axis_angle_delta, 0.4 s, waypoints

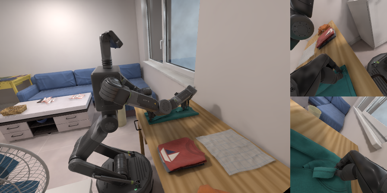R 587 36 800, 0 0 -100, 15 99 0, 0, tips 13 39 125, 21 51 126, 3 52 126, -12 47 121, -28 49 109. L 276 -35 792, 0 0 -100, -11 99 0, 0, tips 15 -40 125, 17 -53 126, 6 -45 63, -10 -43 56, -22 -42 51. Base. Camera 89 -903 1362, 16 91 -39, 98 -21 -7

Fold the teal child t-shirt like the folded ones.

right position: -0.1 0.5 0.0; rotation: 0.99 -0.15 0.00 2.5; gripper: 0.1; thumb: 0.2 -0.7 -0.1; index: 0.0 1.1 0.0; middle: 0.1 1.1 0.0; ring: 0.0 1.5 0.1; little: -0.1 1.7 0.1
left position: 0.0 0.6 -0.1; rotation: 1.00 -0.04 -0.01 0.1; gripper: 0.1; thumb: 0.0 0.6 -0.1; index: -0.1 -0.8 0.0; middle: 0.0 -0.1 0.7; ring: 0.0 0.2 0.8; little: 0.1 0.2 0.7
base: 0.0 0.0 0.0
